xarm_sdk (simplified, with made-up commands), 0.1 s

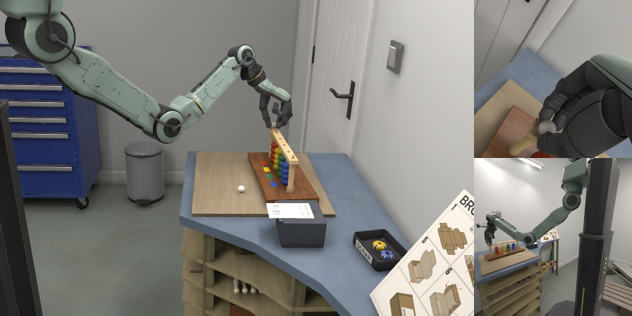R 688 395 983, 2 1 -100, 100 3 2, 12, tips 19 39 149, 32 70 149, 10 70 149, -13 52 68. Base. Camera 392 -1043 1474, 11 91 -39, 99 -10 4
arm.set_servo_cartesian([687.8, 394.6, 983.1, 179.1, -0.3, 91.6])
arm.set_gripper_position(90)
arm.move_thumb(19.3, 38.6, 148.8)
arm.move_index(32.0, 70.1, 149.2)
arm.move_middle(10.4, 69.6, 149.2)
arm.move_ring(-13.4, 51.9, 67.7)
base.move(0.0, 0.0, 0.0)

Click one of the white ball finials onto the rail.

arm.set_servo_cartesian([686.6, 395.6, 961.1, 180.0, 0.2, 91.9])
arm.set_gripper_position(2)
arm.move_thumb(24.3, 76.7, 131.8)
arm.move_index(27.5, 53.1, 142.2)
arm.move_middle(7.2, 51.7, 140.5)
arm.move_ring(-13.4, 51.8, 68.4)
